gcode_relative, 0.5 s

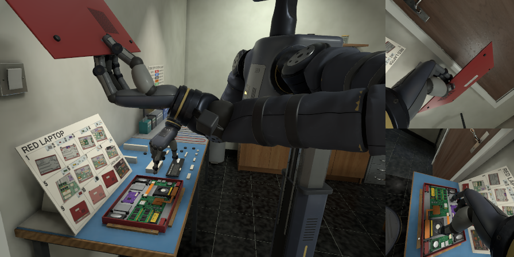R 390 -49 147, -4 -3 -100, 72 70 -5, 54, tips 16 -1 125, 15 94 126, 6 43 75, -10 40 66, -21 40 59. L 482 321 533, 49 -14 86, -86 3 50, 0, tips 15 -41 124, 21 -53 125, 5 -50 125, -11 -48 118, -28 -53 108. Base. Camera 384 724 522, -11 -95 -29, -99 10 4

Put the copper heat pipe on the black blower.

T1 G91 G1 X0.0 Y0.0 Z0.0 A0.0 B0.0 C0.0 S96.0
T1 M100 (thumb) 0.1 -9.9 -1.6
T1 M100 (index) 7.1 8.7 -1.4
T1 M100 (middle) 0.6 61.1 45.9
T2 M100 (middle) 0.2 -0.1 0.4
